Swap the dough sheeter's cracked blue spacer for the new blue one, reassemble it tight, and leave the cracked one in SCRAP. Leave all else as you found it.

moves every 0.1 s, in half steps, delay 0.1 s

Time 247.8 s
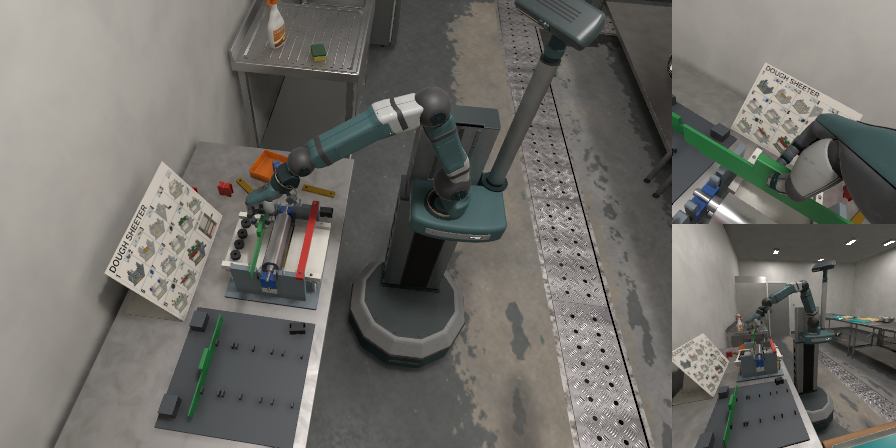C554 R451755440496596471401500513002t516534624i516556625m506545563e564677474

hold
R499500497
hold
hold
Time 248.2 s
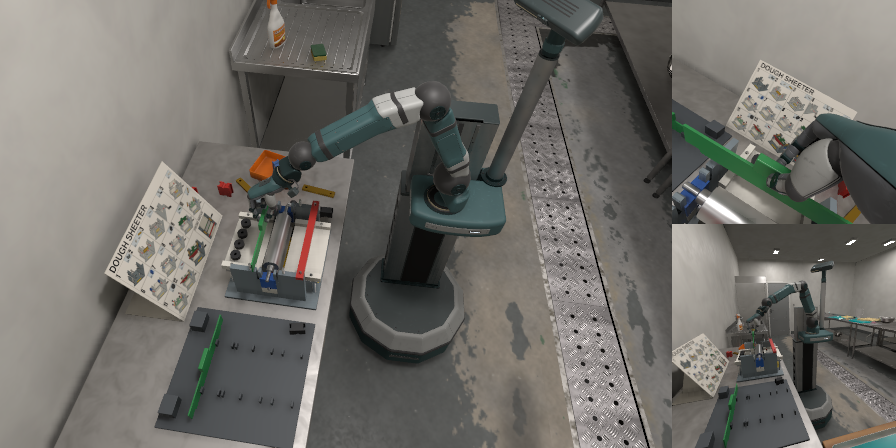C554 R452755444496596471401500513002t516534624i516556625m506545563e564677478

hold
hold
hold
hold
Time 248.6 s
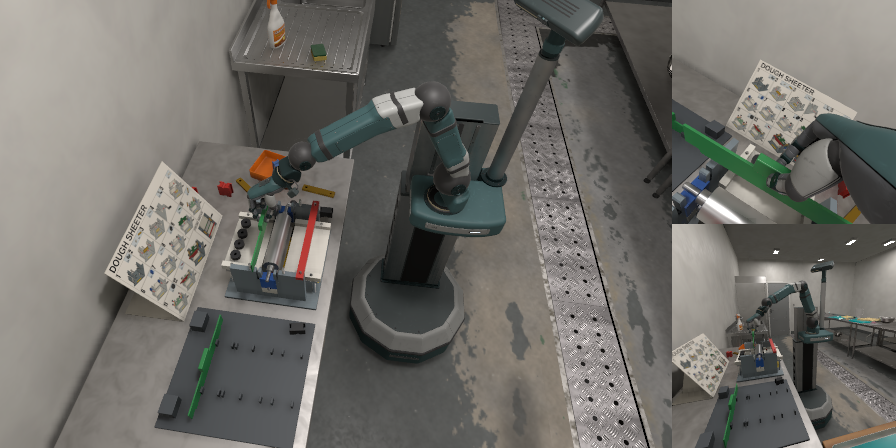C554 R452755443496596471401500513002t516534624i516556625m506545563e564677478

R501506514501502498500
R502516529502502496500
R501532530504502497500
R501542523502502496500
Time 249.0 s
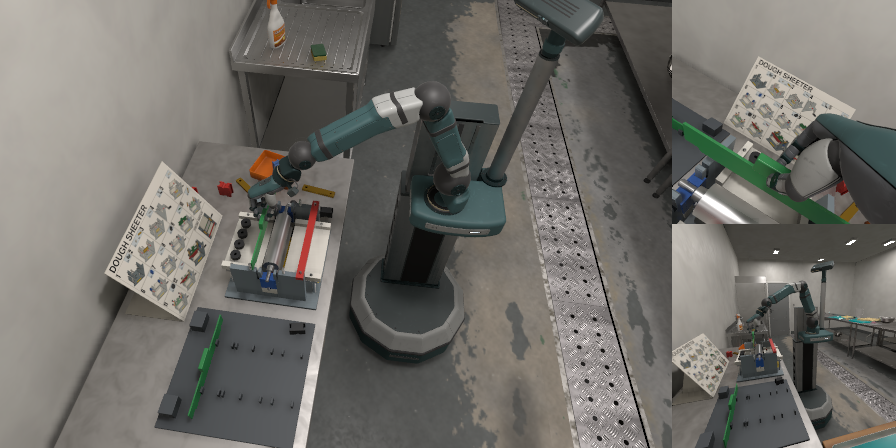C554 R452757446497596472401501514002t516534624i516556625m506545563e564677479

R500542512501502498500
R500534504
R501518503
hold
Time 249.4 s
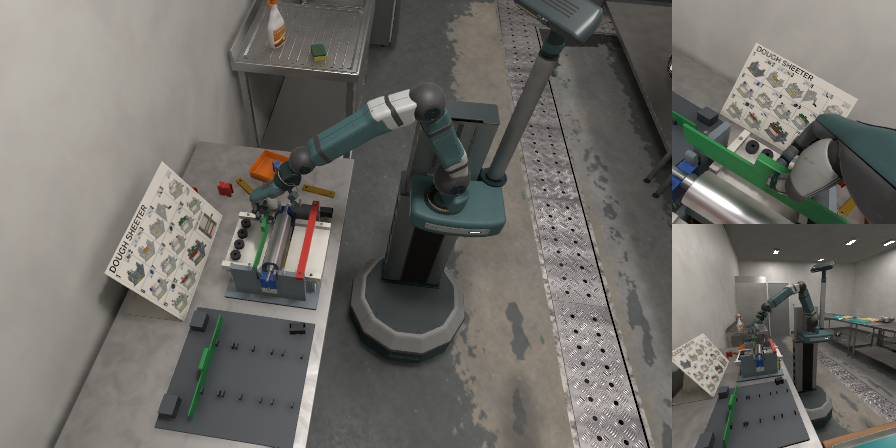C554 R452765449498596473401502515002t516534624i516556625m506545563e561678479

hold
R500500500
hold
R501506498
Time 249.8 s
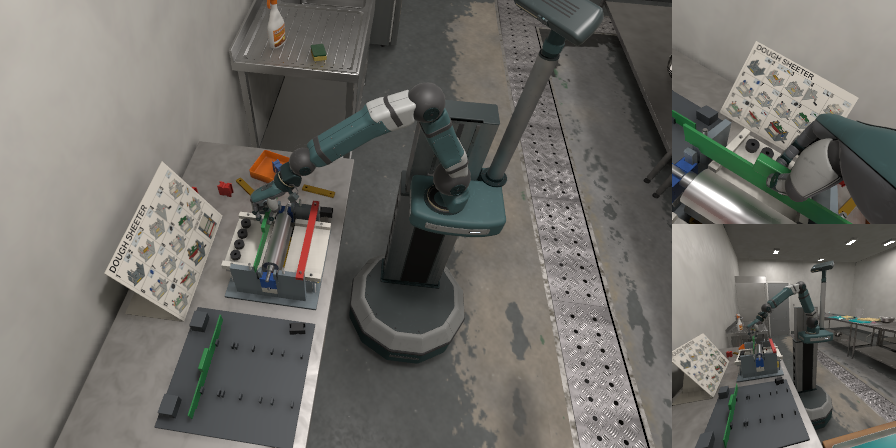C554 R452766450497596473401502515002t516534624i516556625m506545563e561678479

R501510498
R503510499
R503506499t502511496i501490497
R500504500
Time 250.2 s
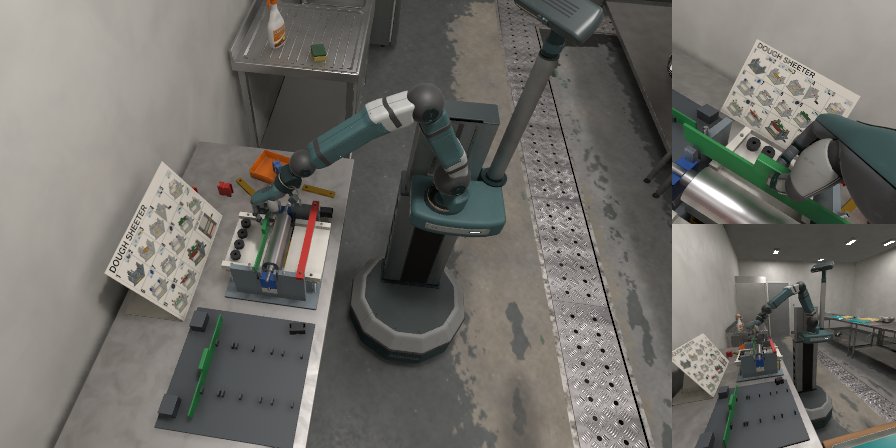C554 R452768449497596473401502515002t516534624i516556625m506545563e560679479

R493504501
R497504501
R505504498
R504504500
